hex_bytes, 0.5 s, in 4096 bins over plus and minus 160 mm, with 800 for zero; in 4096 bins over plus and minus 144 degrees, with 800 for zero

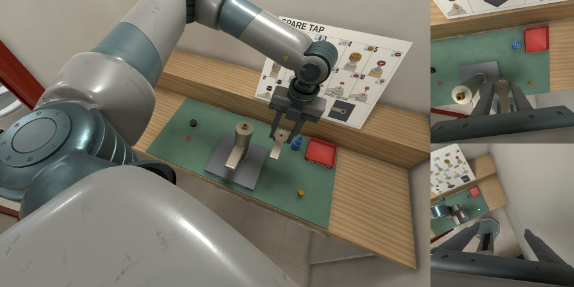R 415 -58 93, 12 99 -7, 54 -12 -83, 128. L 209 511 375, -1 100 0, 91 1 -41, 45. Base. Head 44 56. Camera 718, 0 83 56, 100 0 0

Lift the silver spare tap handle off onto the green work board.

80080280080080080000081F9D6D64803805806B61800800800800800
